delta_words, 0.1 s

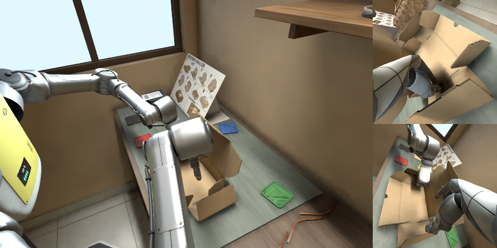R 6 484 474, 7 100 5, 10 -6 99, 52, tips 11 4 134, 17 98 136, 7 47 80, -11 43 71. L -56 655 691, 8 96 28, -49 -20 85, 0, tips 17 -40 134, 19 -53 134, 7 -49 68, -11 -47 60. Base. Camera 690, -3 58 82, 100 6 0

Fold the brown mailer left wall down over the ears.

R left 10 down 5 near 7 tipnear 2 ccw 10 tipright 1 close 11t502510500i500495499m500500500r500500500 L left 1 down 6 away 1 tipaway 0 open 1t505467484i506528484m500501500r500501500 B500500500
